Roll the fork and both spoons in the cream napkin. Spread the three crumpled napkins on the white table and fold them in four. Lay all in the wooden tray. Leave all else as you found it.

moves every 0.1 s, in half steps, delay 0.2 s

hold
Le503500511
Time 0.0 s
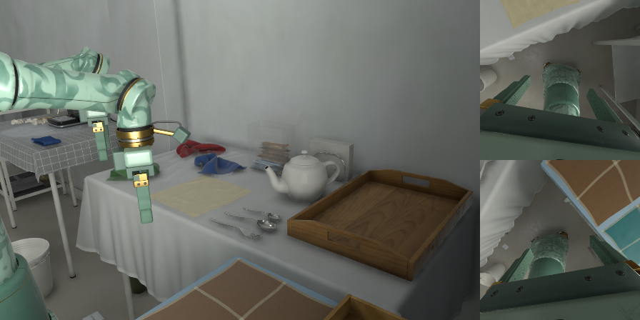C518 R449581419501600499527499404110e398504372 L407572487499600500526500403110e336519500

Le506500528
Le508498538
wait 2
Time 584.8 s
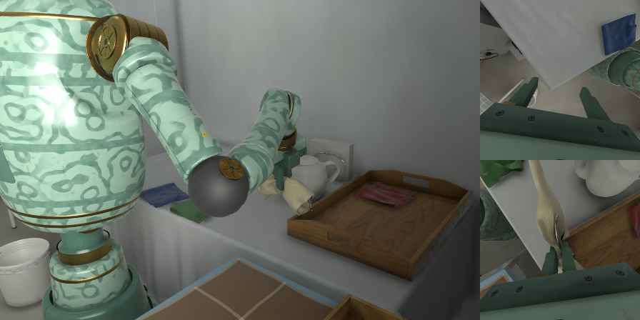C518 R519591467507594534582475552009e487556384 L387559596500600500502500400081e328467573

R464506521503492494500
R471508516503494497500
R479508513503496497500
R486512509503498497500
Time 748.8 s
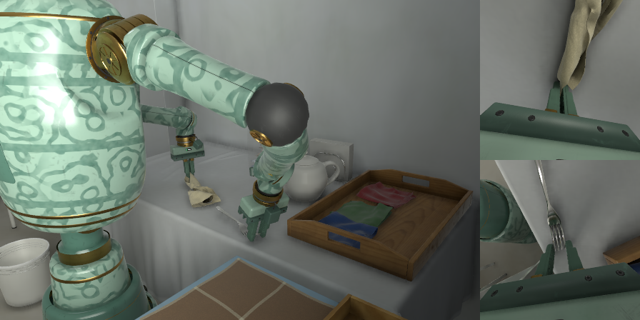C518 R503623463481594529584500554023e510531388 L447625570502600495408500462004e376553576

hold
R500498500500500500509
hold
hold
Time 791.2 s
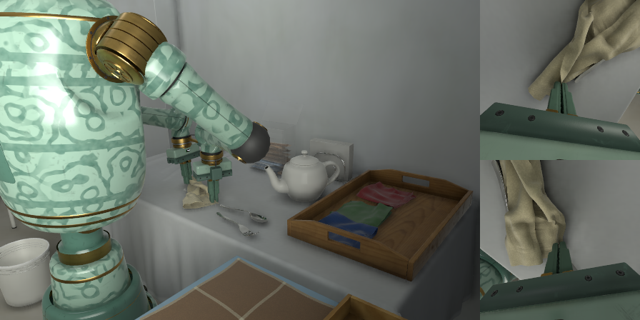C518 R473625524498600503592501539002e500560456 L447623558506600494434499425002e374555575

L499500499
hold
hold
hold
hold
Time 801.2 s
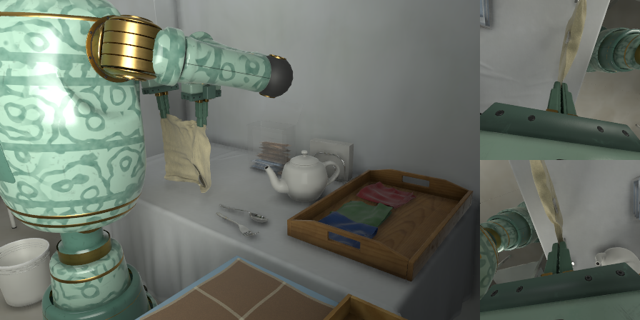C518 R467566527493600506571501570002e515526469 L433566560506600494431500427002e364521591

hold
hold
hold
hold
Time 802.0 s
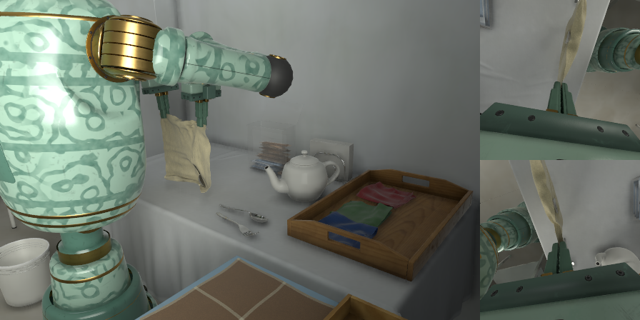C518 R467566527493600506571501570002e515526469 L433566560506600494431500427002e364521591

hold
R496500496 L494500494
R490500490 L490500487
R483500481 L483502481
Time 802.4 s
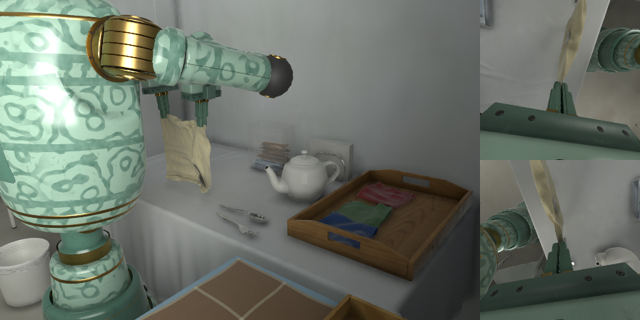C518 R467566527493600506571501570002e515526469 L433566559506600494431500427002e364521591

R475500474 L475502474
R470502468e500506497 L471502470
R468504467 L468504467
R470506465 L468506467
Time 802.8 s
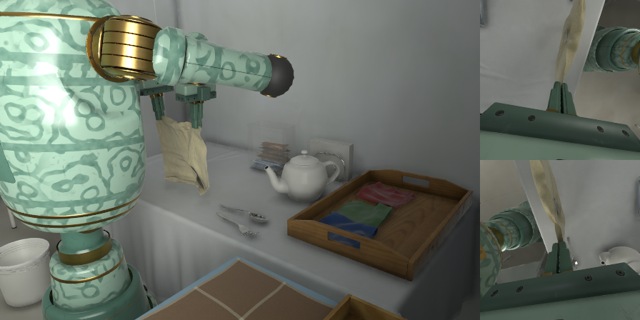C518 R463566523494600506571500570002e515525468 L429566555507600494431500427002e362521591

R472506468 L471506470
R477506475 L477506475e490512499
R483506483 L484508482
R488510489 L488512489
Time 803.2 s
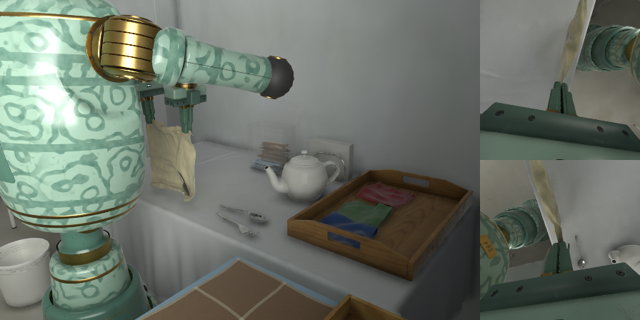C518 R457567516494600506571500570002e515526468 L423567548507600494431500427002e359521591

R493516493 L493518493
R496524496 L496524496
R497528497 L497528497
R497530497 L497530497
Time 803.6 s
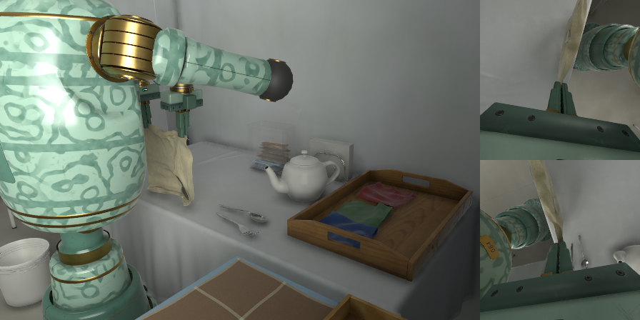C518 R455570514493600506571501570002e515528468 L421571546506600494431500427002e358524591

R499530499e493532490 L499528499
R503528503 L503528503
R507526507 L509528508
R514526514 L516526515
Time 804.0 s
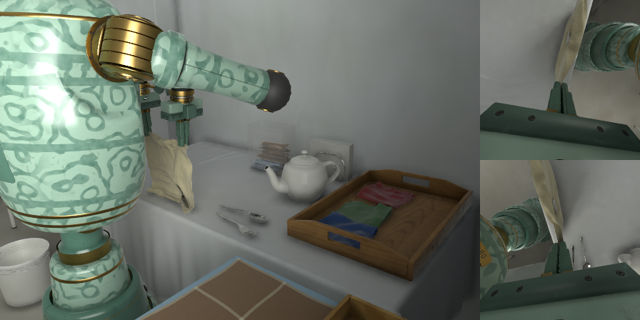C518 R454577514493600506571501570002e513533466 L420577546506600494431500427002e357528590

R522526521 L520526522
R526528528 L525526526
R529528530 L529526530
R532526533 L532526533
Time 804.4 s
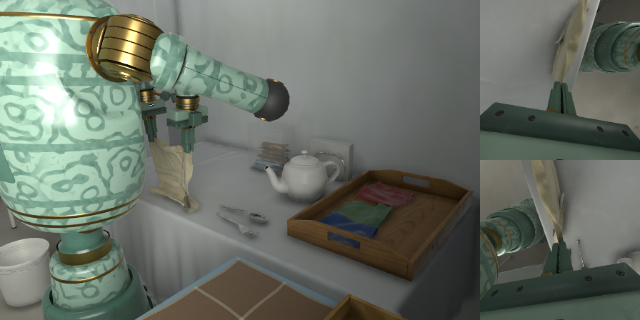C518 R458583517493600505571501570002e512538464 L424583550506600494431499427002e357532588

R533526535e489524495 L533526535
R532528533 L532526533
R530528532 L532526533
R530528532504500498500 L530528532
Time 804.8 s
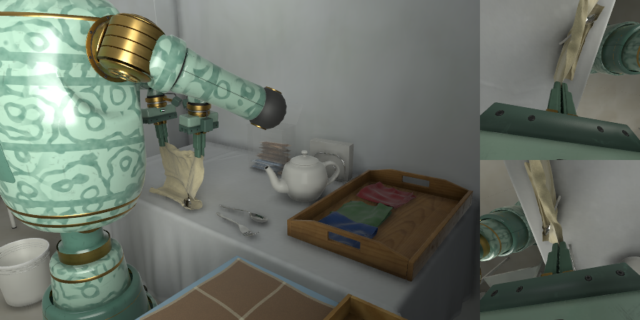C518 R465589525493600505571501570002e510542463 L431589557506600494431499427002e360535587

R529530530 L529530530503500497500
R529532530504500496500 L529530530504500496500
R528532532506500494500 L530532532506500494500
R529532533507500493500 L530532532507500493500
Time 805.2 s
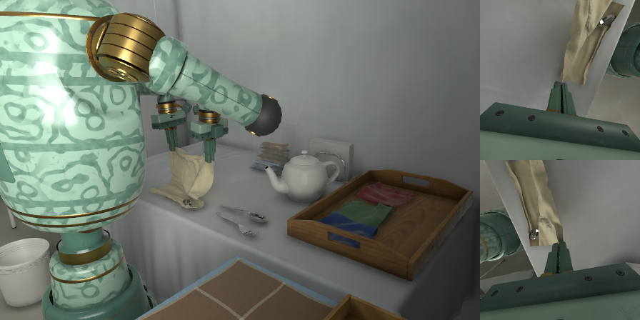C518 R472596531494600506571500570002e508546464 L438596564507600494431500427002e363539586

R532532533508502494500 L530532532507500493500
R532532533508502494500 L532532533508500491500
R530530532510500493500 L532530533508500491500
R528530532510500493500 L529530530508498491500
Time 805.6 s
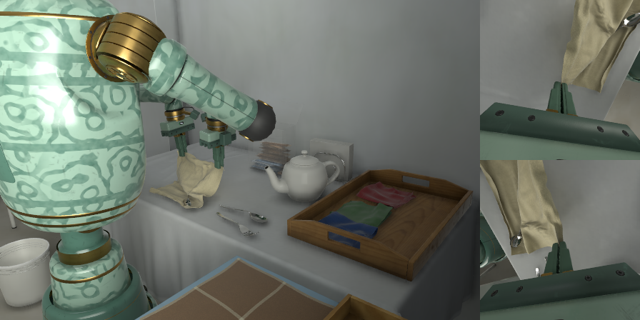C518 R478603539498599511571494570002e504550465 L444603571511599498431506428002e367543583

R528528532507500493500 L529528530507498493500
R526526531507500493500 L529526530507500493500
R528526529508500494500 L529526528507500493500
R526524531508500494500 L529524528507500493500
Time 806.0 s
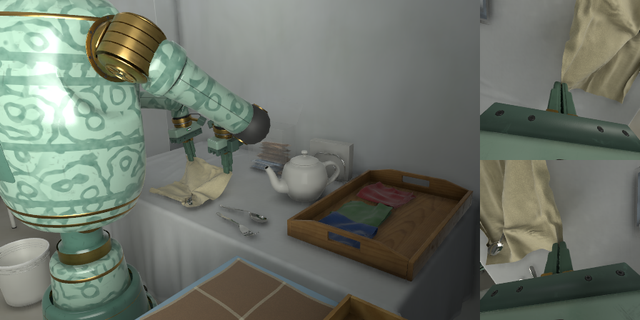C518 R485610545503599515571488569002e501552467 L451610578515599503432513428002e370546581

R528524529508502494500 L528522529507500493500
R526522528507502493500 L526522528506498494500
R523522528506500494500 L525522526507498496500
R520520525507500496500 L523520525507500496500
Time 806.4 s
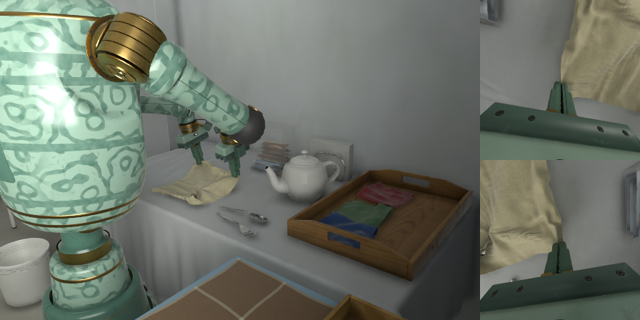C518 R491615551507598520571481568002e498553470 L457615584520598507433519429002e374549579

R520516522507500496500 L520518522506500494500
R517514519504500496500 L517514517504500496500
R515514517504500496500 L516514515504500496500
R513514515 L516512515504500496500
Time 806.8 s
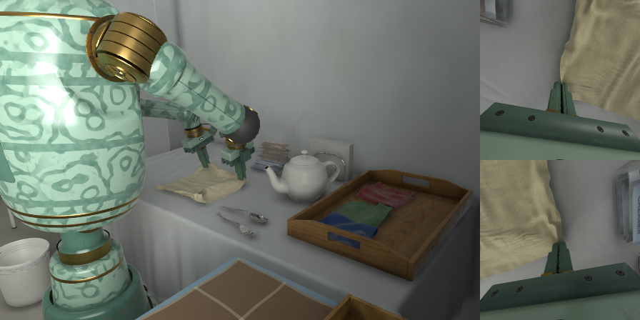C518 R496620557510597523570477568002e496553473 L462620589523597511434523429002e378551577

R512512514503500497500 L513512512
R510508513503500497500 L510508510503500497500
R507504507 L507506507
R503500503
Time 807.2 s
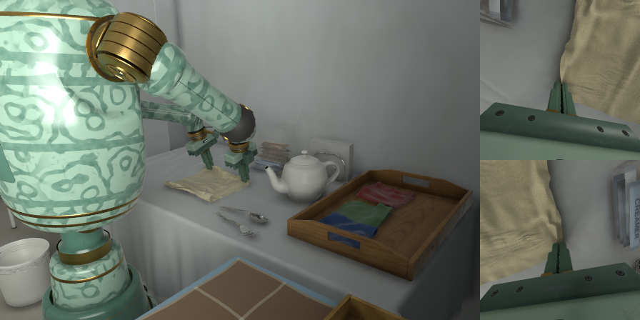C518 R499623560512596525569474567002e493553476 L465623592524596513434526430002e382552575

hold
hold
hold
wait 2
R500500500500500500510
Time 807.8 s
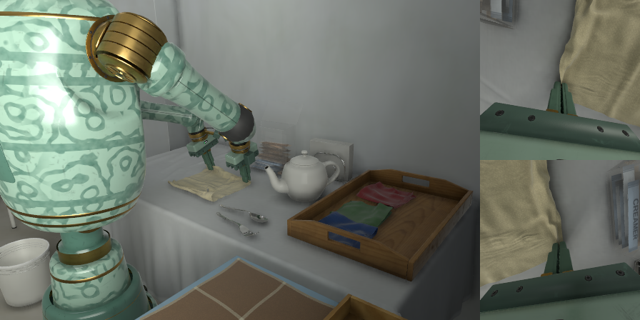C518 R499623561512596526569473567002e492553477 L465624593525596513434527430002e382552574

R500500500500500500508
R499500499501500499504
R499500499
R499500499500500500506
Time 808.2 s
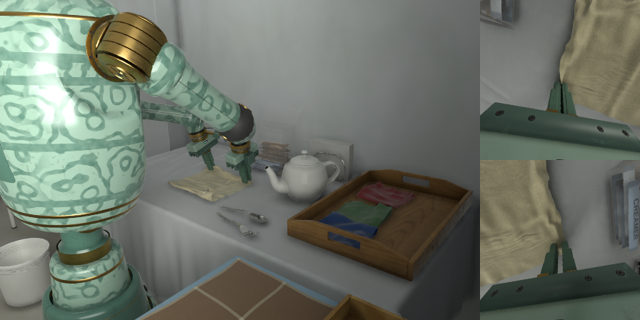C518 R499623561512596526569473567010e492553477 L465624593525596513434527430002e382552574

R500500500
hold
R500492500
R500484500
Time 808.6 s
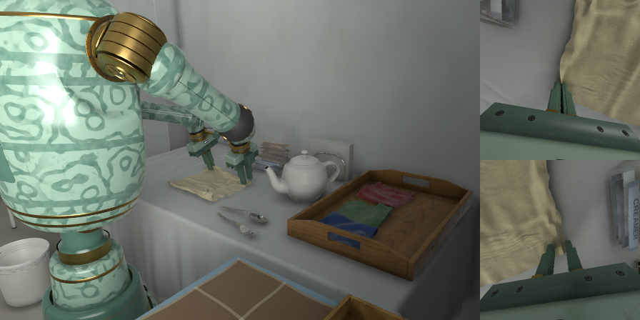C518 R499623561513596526569473567022e492553477 L465624593525596513434527430002e382552574

R500474500
R499468499500502500503
R494468494500504503500
R487472490497506506500
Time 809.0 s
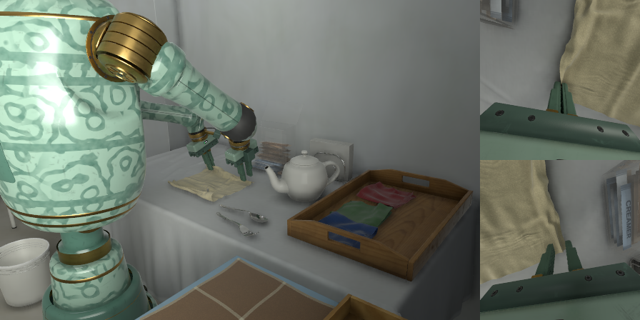C518 R499620561513596526569473567022e493552476 L465624593525596513434527430002e382552574

R474474484493512510500
R466474478490520513500
R460476473490524513500
R457478470489526514500
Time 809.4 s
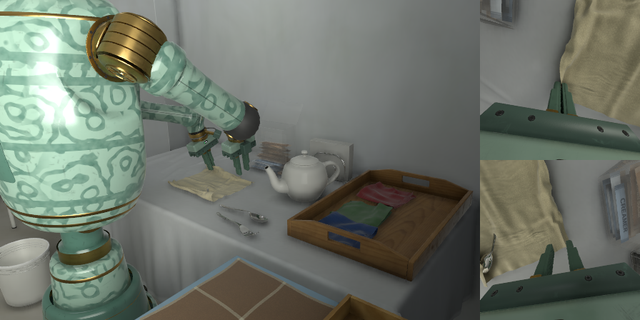C518 R495613558509597522575478562025e496551475 L465624593525596513434527430002e382552574

R454484470489526514500
R454490473489526512500
R454496473490526510500
R451502473492526509500
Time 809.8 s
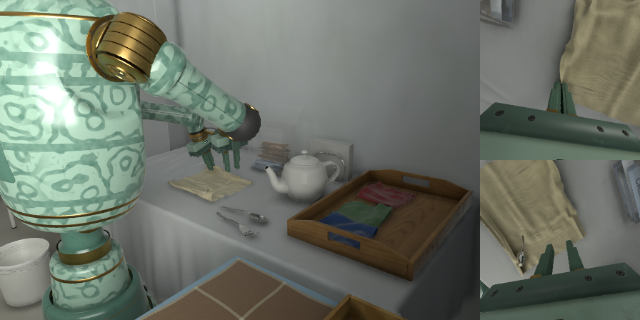C518 R486610552503599515587490548025e496552473 L465624593525596513434527430002e382552574

R450506471492528506500
R447506471492530506500
R451506476493528504500
R457508478493524502500
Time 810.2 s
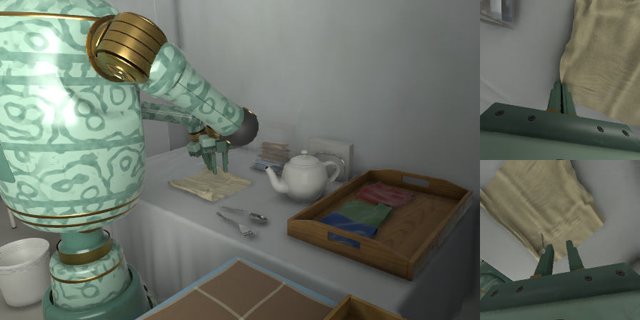C518 R476610547500600508596497529025e495554472 L465624593525596513434527430002e382552574

R467506482494518503500
R477504489496512502500
R487502493497506500500
hold
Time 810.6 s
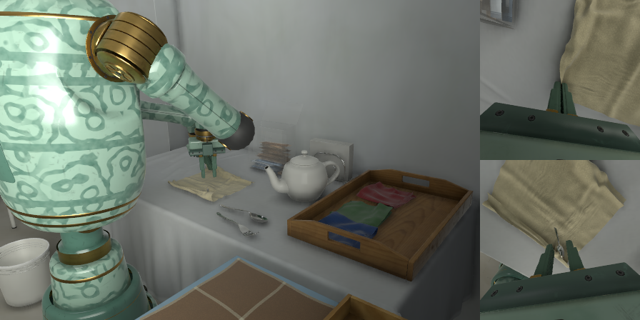C518 R468612542499600504599500513025e492557472 L465624593525596513434527430002e382552574

hold
hold
R500506500500500500496
R499514499
R497522497500498500500
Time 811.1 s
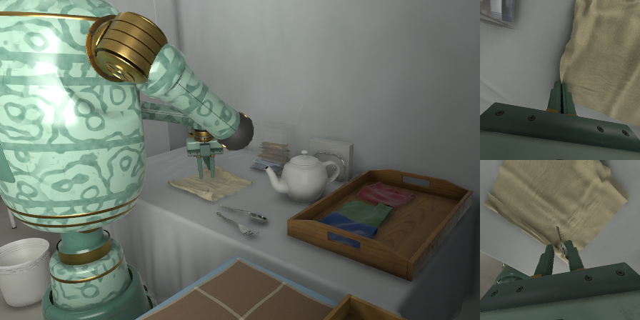C518 R467612542500600503599500512025e492557472 L465624593525596513434527430002e382552574

R498528496500498500494
R500530497500498500500
R499526499
R499522499
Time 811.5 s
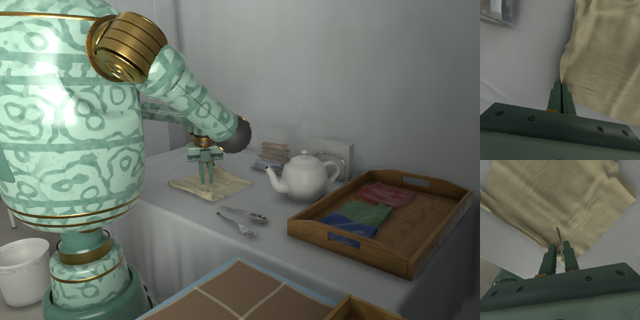C518 R467617542500600503599500513015e490559472 L465624593525596513434527430002e382552574

R499518499500500500500
R500512500
R500508500
hold
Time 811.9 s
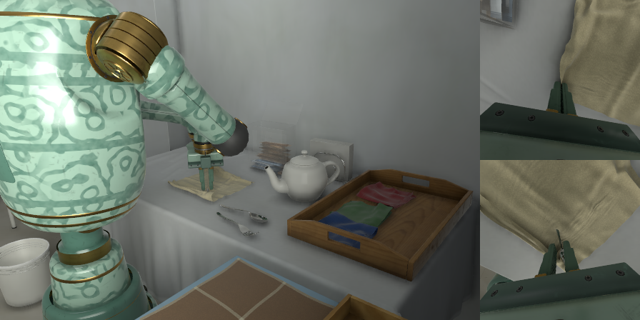C518 R467622541499600503599500513015e489560472 L465624593525596513434527430002e382552574

hold
hold
R500502500
R500506500
R499510499
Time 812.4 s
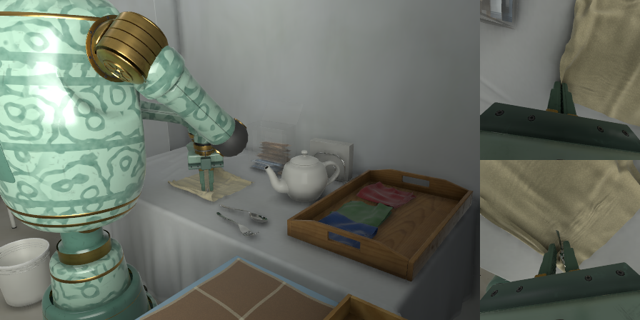C518 R467623542499600503599500513015e488561472 L465624593525596513434527430002e382552574

R500508497
R499504499
hold
hold
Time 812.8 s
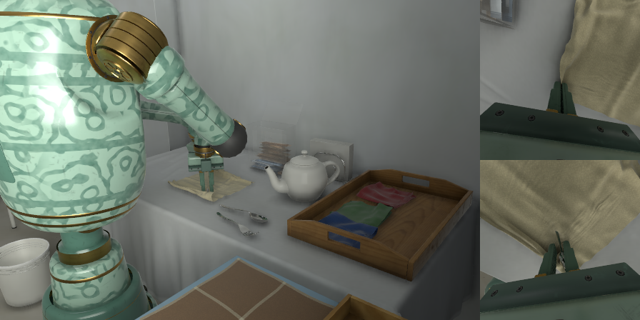C518 R467625541500600503599500513015e488561471 L465624593525596513434527430002e382552574

R500500500500500500495
hold
hold
hold
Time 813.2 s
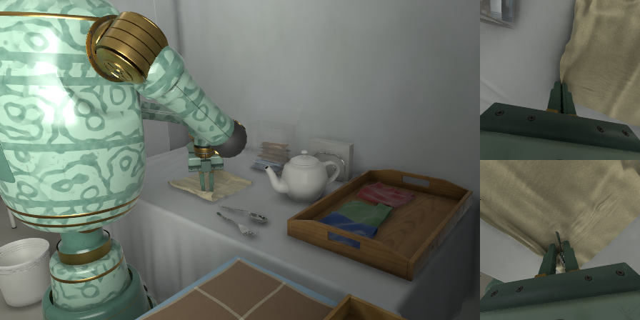C518 R467625542500600503599500513009e488561471 L465624593525596513434527430002e382552574

R499498499500500500497
hold
hold
R501500499500500500497
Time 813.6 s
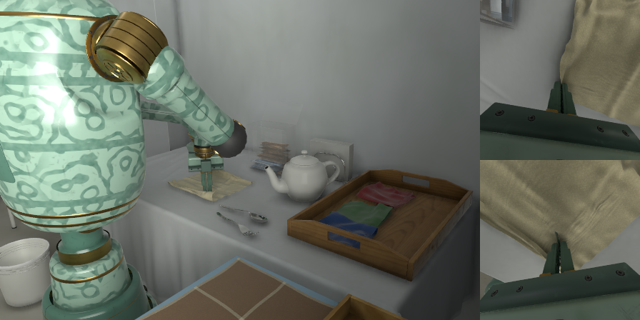C518 R467625542499600503599500513005e488561472 L465624593525596513434527430002e382552574

hold
hold
hold
hold
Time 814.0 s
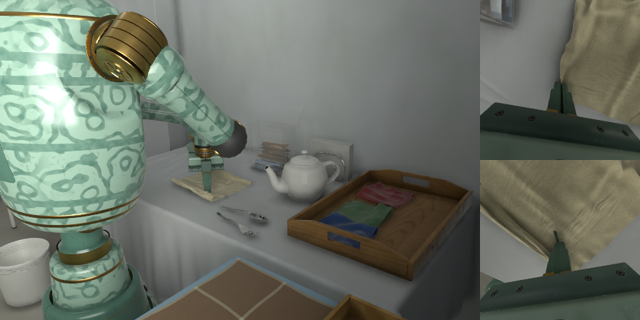C518 R467625541499600503599500513000e488561471 L465624593525596513434527430002e382552574

hold
hold
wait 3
R499500499500500500507
hold
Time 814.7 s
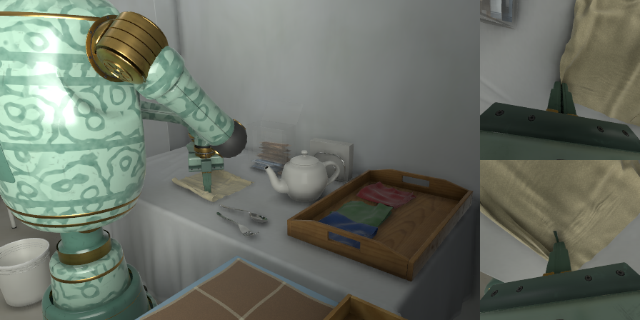C518 R467625541499600503599500513000e488561471 L465624593525596513434527430002e382552574

hold
hold
R500500500500500500506
hold
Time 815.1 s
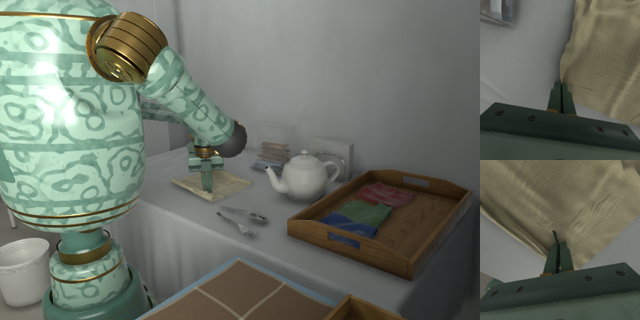C518 R467625541499600503599500513004e488561471 L465624593525596513434527430002e382552574

R500500500500500500504
hold
hold
hold
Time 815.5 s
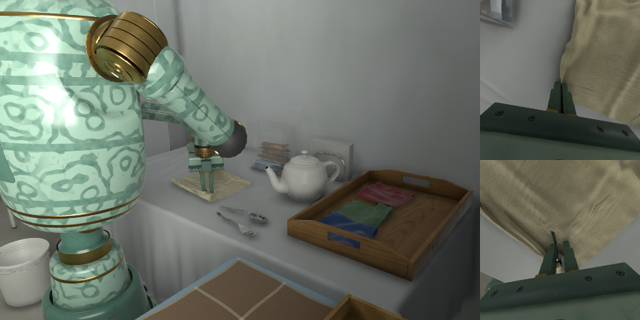C518 R467625541499600503599500513014e488561471 L465624593525596513434527430002e382552574

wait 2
R497502500
hold
R499504499
R500504500
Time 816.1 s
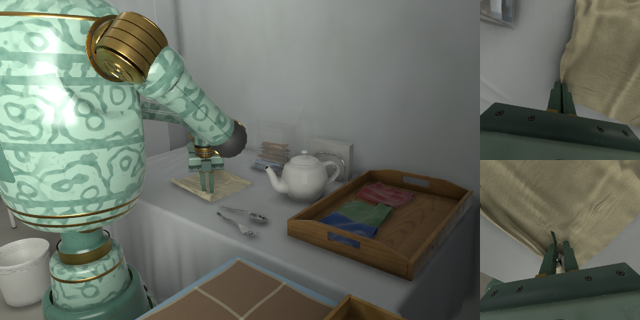C518 R467625542499600503599500513014e488561472 L465624593525596513434527430002e382552574

hold
hold
hold
hold
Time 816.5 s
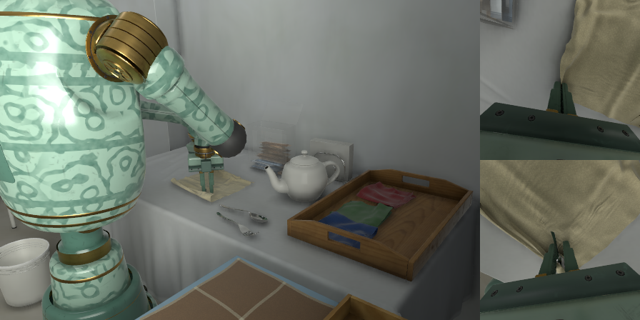C518 R467625542499600503599500513014e487561472 L465624593525596513434527430002e382552574

R500500497
R500496497500500500503
R499492499500500500503
R500488500
R497492500
R496496499
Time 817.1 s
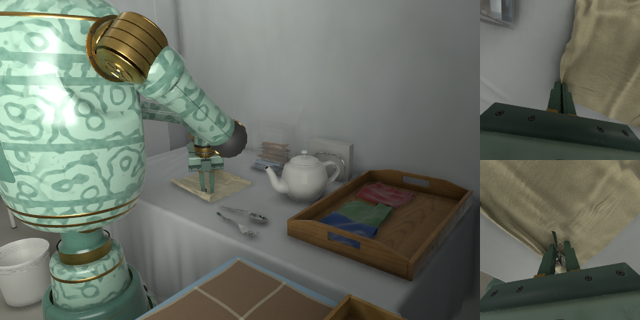C518 R467624541499600503599500513017e488561471 L465624593525596513434527430002e382552574

R493500499
R493500499
hold
hold
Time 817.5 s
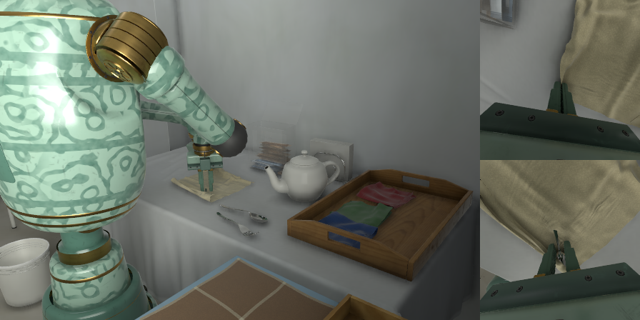C518 R466623541499600503599500513017e488561472 L465624593525596513434527430002e382552574

R499498499
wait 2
R500502500
R500504500
R499508499
R499508499
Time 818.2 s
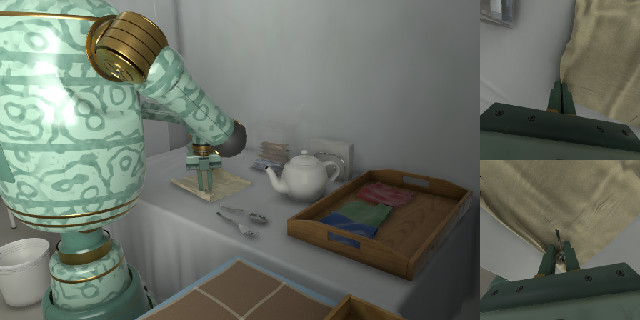C518 R465623541499600503599500513017e488561472 L465624593525596513434527430002e382552574

R500508500
R500504500500500500497
R499502499
hold
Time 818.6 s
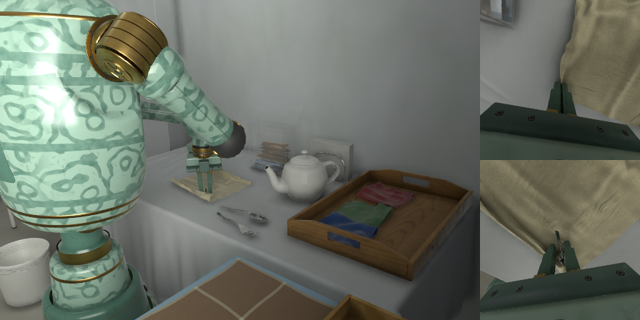C518 R465625541499600503599500513017e487561472 L465624593525596513434527430002e382552574

hold
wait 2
R500502500500500500497
hold
hold
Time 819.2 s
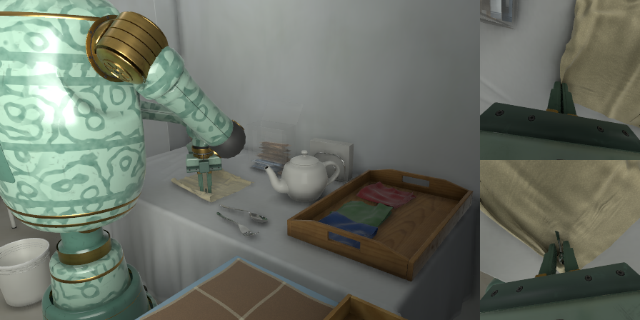C518 R465625541500600503599500513014e487561472 L465624593525596513434527430002e382552574

hold
R499502499500500500497
hold
R499502499500500500503
hold
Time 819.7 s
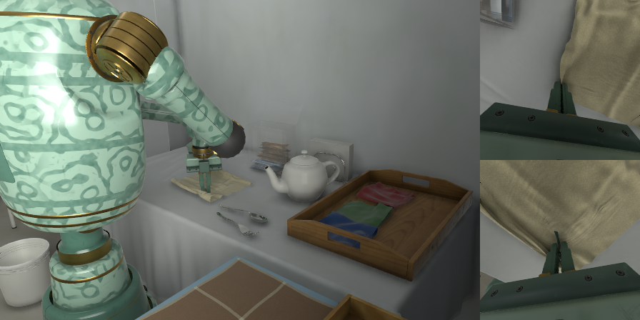C518 R465625542500600503599500513006e487561472 L465624593525596513434527430002e382552574

R500502500501500501497
hold
hold
hold
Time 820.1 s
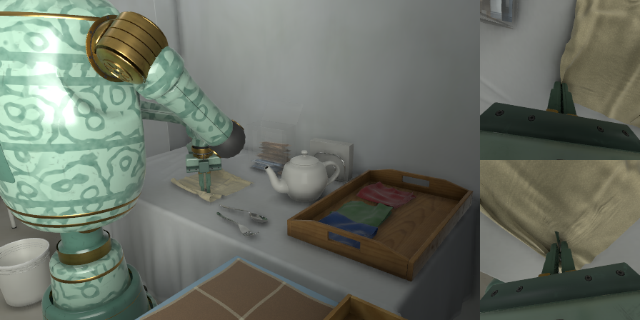C518 R465625542500600503599500513005e487561472 L465624593525596513434527430002e382552574

R500502497500500500497
hold
hold
R499502499500500500504
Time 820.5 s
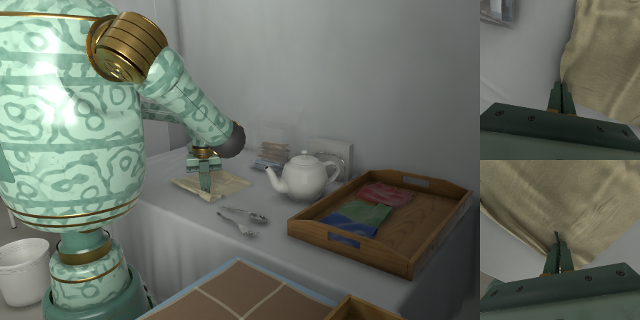C518 R465625541500600503599500513004e487561472 L465624593525596513434527430002e382552574

hold
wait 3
R500498497
R500496497
R500492497
